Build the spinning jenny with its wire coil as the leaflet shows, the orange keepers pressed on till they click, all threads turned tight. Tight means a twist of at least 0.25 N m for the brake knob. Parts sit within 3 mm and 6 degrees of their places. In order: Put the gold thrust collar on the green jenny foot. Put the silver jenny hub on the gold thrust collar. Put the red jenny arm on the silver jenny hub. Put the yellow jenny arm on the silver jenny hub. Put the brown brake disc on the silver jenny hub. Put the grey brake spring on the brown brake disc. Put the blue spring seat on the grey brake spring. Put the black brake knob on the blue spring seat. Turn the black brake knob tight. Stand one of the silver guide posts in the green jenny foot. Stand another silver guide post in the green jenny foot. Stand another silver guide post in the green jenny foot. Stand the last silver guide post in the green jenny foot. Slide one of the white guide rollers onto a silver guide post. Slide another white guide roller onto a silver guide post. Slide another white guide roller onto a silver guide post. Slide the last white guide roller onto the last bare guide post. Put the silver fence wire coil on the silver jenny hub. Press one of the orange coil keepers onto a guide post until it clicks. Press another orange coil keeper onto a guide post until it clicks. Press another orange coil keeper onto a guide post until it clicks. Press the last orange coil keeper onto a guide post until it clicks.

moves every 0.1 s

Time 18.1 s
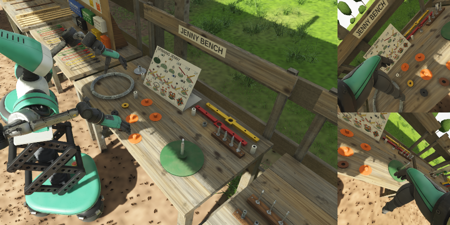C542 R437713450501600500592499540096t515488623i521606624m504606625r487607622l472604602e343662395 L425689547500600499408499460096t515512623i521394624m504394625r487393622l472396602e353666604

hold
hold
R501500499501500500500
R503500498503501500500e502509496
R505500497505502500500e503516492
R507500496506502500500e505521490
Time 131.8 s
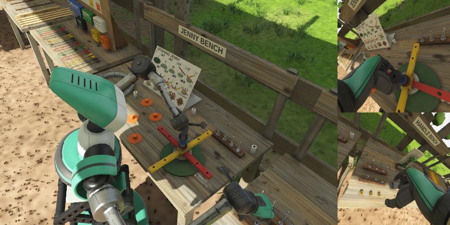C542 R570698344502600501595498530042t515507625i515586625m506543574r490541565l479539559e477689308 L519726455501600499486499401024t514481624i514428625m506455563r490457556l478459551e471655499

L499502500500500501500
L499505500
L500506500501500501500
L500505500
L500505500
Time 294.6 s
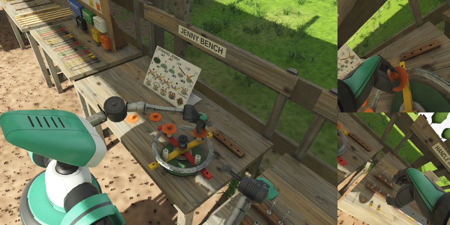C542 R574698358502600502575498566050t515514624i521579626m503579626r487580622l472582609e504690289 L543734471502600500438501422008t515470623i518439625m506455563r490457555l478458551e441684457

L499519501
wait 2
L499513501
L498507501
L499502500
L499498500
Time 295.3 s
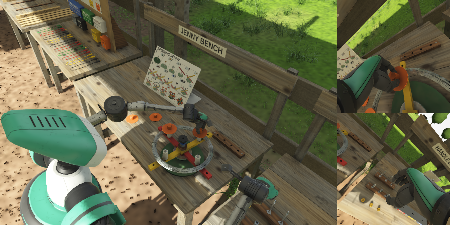C542 R575698358501600501575498566050t515514624i521579626m503579626r487580622l472582609e504690289 L543734472501600500438501422008t516471623i518440625m506455563r490457555l478458551e441683458

L499500500
hold
L500502500
L499502500
hold
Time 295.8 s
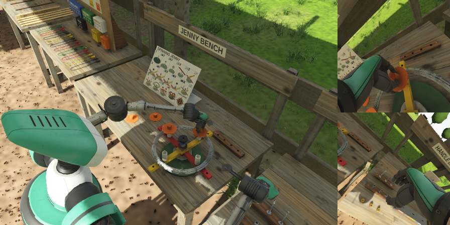C542 R575698358502600501575498566050t515514624i521579626m503579626r487580622l472582609e504690289 L543733472500600500438500422008t515471624i518440625m506455563r490457555l478458551e441683457

hold
Lt501490498i500510497
L500501500t500499500i500501500
Lt500501500i500499500
Lt500501500i500499500
L500500500t500501500i500498500
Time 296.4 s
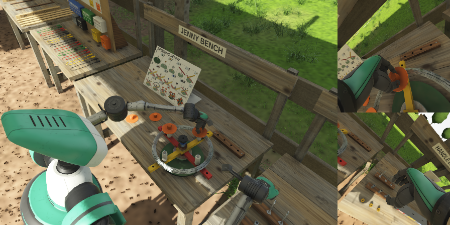C542 R575698358501600501575498566050t515514624i521579626m503579626r487580622l472582609e504690289 L543733472500600500438500422012t515474624i517438626m506455563r490457555l478458551e441683457

L499496500t500502500i500498500
L498485501t501509500i500488500m500501504r500501504l501502502
L495474503t500513500i499484500m500500506l500501503
L483470510500498500500t500516500i499481499m500500506r500502507l501502506
L468475519500497500500t500513500i499486499m500500506r500501504l500501504
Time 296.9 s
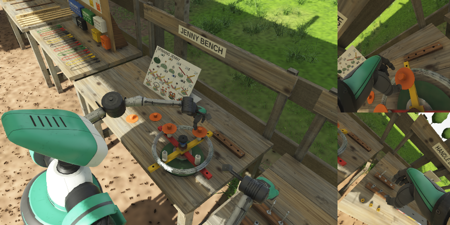C542 R575698358501600501575498566050t515514624i521579626m503579626r487580622l472582609e504690289 L539723474500600500439500421036t515489624i516419625m506456569r490459561l478460556e439679460

L457488526500497500500t500507500i499492500m500501505e460481540
L452500529500497500500r500500502l500500502
L450508530500496500500i499499500m500500502
L450511529500496501500r500500502
L450511529500496501500r500500502l501500501e454500528
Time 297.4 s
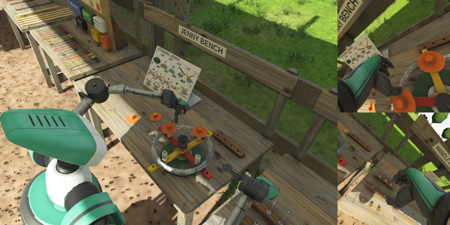C542 R575698358501600501575498566050t515514624i521579626m503579626r487580622l472582609e504690289 L515724488501600501444501417043t515494624i515414625m506457574r490459564l478460558e417674479

L450510530500496501500e453499524
L450509530499496500500
L450509529499496500500l500501501
L451510529500496501500
L451510529500496501500e455509511
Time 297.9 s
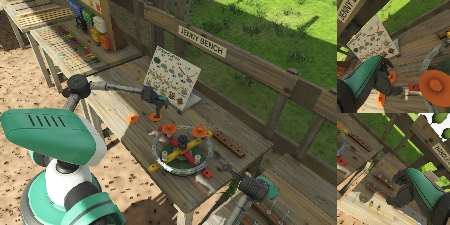C542 R575698358501600501575498566050t515514624i521579626m503579626r487580622l472582609e504690289 L490729503501600501450502413043t515494624i515413625m506456574r490459566l479461560e393676489

L451509529500496501500e454509508
L451509529500497500500e453511505
L451508529500497500500e454512502
L451510529500496501500
L451510529500496501500
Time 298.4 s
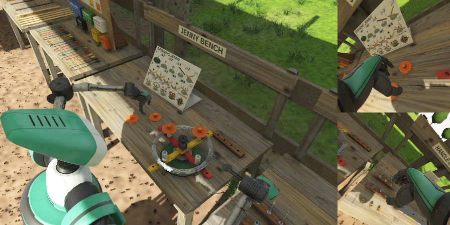C542 R575698358501600501575498566050t515514624i521579626m503579626r487580622l472582609e504690289 L467733517501600501455502411043t515494624i515413625m506456574r490459566l479461560e369682492

L451512528500496501500
L454518527500496500500
L458527524500497500500
L468539519500498500500
L478545513501498501500
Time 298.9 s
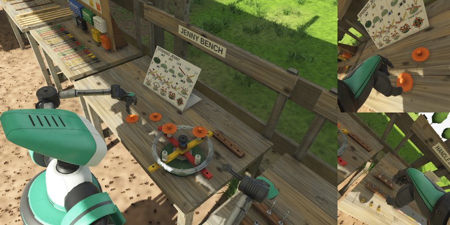C542 R575698358501600501575498566050t515514624i521579626m503579626r487580622l472582609e504690289 L445747530501600501460502408043t515494624i515413625m506456574r490459566l479461560e351692488

L488543507
L495533503
L499518500
hold
L500500500
hold
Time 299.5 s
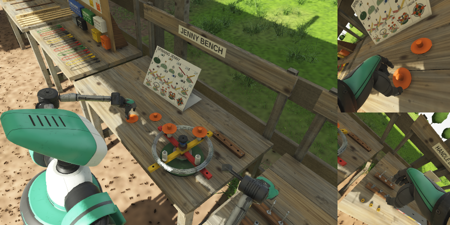C542 R575698358501600501575498566050t515514624i521579626m503579626r487580622l472582609e504690289 L443758531500600502461502408043t515494624i515413625m506456574r490459566l479461560e350694488

hold
L501508501t500494500i500506500
L502516501499501499500t500488500i500512500
L501518501t500488500i500513500
L501513500t500490500i500512500
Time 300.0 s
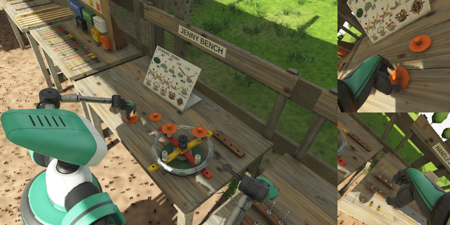C542 R575698358501600501575498566050t515514624i521579626m503579626r487580622l472582609e504690289 L443763532501600501461501408028t515484624i515424625m506456574r490459566l479461560e351695488

L500506500t500491500i500512500e503496502
Lt500492500i501512500e503495501
Lt500491500i501510500
Lt500490500i500505500
Lt500499499i500503499
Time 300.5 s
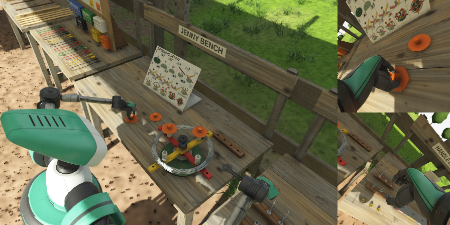C542 R575698358501600501575498566050t515514624i521579626m503579626r487580622l472582609e504690289 L443765532501600501461502408010t515472625i515437626m506456574r490459566l479461560e352694488

Lt501492497i502512496m500500498r500500498l500499498
Lt502485495i504520493m500500497r500500497l501500497
Lt502481494i503519492m500500497l501499497
L500498500t502479494i503520493m500500497r500500497l501499497
L500495500m500500497r500500497
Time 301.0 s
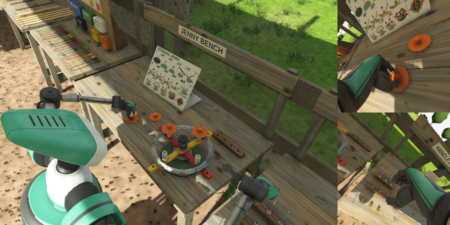C542 R575698358501600501575498566050t515514624i521579626m503579626r487580622l472582609e504690289 L443765532501600501461501408009t515473624i516441625m507456571r490459562l479460556e352694488

L500483500i503519493m500500497l500500498
L500469500m500500497r500500497l500500498
L500454499
L501445498t503479493m500500497r499499497l500499498
L505442494
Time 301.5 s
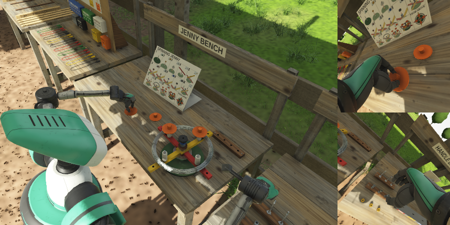C542 R575698358501600501575498566050t515514624i521579626m503579626r487580622l472582609e504690289 L443745531501600501461502408009t514473624i516440625m507456566r490459558l479459553e349693487

L512444487m500500497l500499498
L521452477500502500500
L529462469500503500500m500499498r500499499l500499499
L536475462500503501500e530479507
L539485458500503501500e534476506
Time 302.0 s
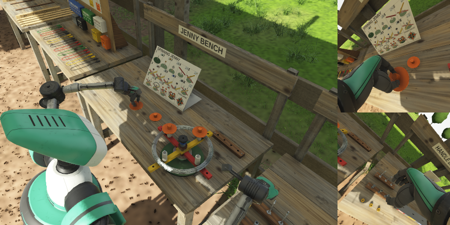C542 R575698358502600501575498566050t515514624i521579626m503579626r487580622l472582609e504690289 L457726517501600502457502410010t515473624i516440625m507455563r490458556l478458551e358685490

L540492456500503500500
L541495456500503499500
L541497456500503500500
L541496456500504500500e544482498
L541496456499504500500e545483495
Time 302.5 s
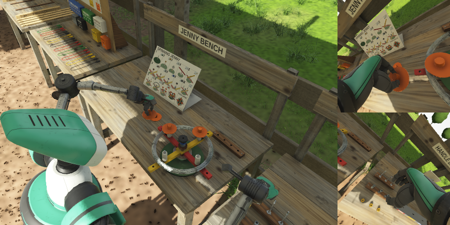C542 R575698358501600501575498566050t515514624i521579626m503579626r487580622l472582609e504690289 L475724497501600502453502412010t515473624i516440625m507455563r490458556l478458551e378676491

L540496456499503500500e545484492
L540496456500503499500e546487489
L541495455500503499500e548488485
L541496455500504499500e548490482
L540496456500504500500e545492480
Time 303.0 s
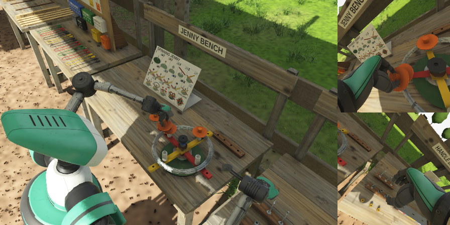C542 R575698358502600501575498566050t515514624i521579626m503579626r487580622l472582609e504690289 L498722472501600501447501415010t515473624i516440625m507455563r490458556l478458551e402669485

L540496456500504500500e545494476
L540496456500503499500e545497473
L541496456500503499500e543498470
L540495456500503499500t504479494r500499499e540500468
L540496456500504499500e541502463
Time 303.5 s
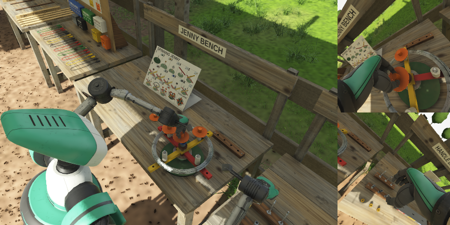C542 R575698358502600501575498566050t515514624i521579626m503579626r487580622l472582609e504690289 L518720450501600501443501418010t515473624i516440625m507455563r490457556l478458551e425667470

L540496456500504499500e538505461
L540498456500503499500e536507457
L537501459500503499500e533512458
Re500499500 L526512471e524521473
L513519486e514523490
